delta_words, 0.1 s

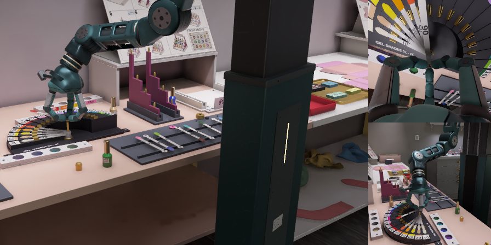R -316 501 1402, 0 100 0, 86 1 51, 10, tips 0 -13 136, 11 7 136, -12 7 136. Base. Camera 564, 1 33 94, 100 -4 0

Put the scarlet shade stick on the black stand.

R down 11 tipaway 0 close 10t500502499i495498497m504499498 B500500500
